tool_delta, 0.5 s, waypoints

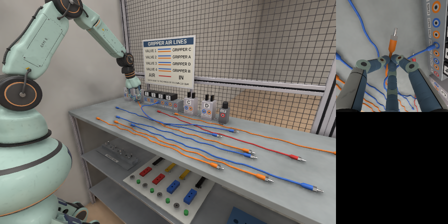R -197 268 987, 19 97 17, 98 -19 0, 0, tips 0 -14 147, 9 1 150, 0 1 146. Base. Camera 366, -1 34 94, 100 2 0

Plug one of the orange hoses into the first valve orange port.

R536487509487507546518t500518490i469487478m519488484 B500500500
